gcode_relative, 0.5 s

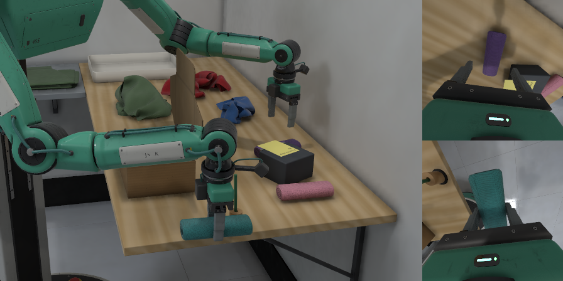R 623 -69 860, -4 4 -100, 67 -74 -5, 57. L 479 582 881, -1 0 -100, 88 -48 -1, 91. Base. Camera 1176 -1045 1523, -47 80 -38, 86 51 2

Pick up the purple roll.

T1 G91 G1 X0.0 Y0.0 Z0.0 A0.0 B0.0 C0.0 S41.9
T2 G91 G1 X-1.5 Y-3.0 Z-70.7
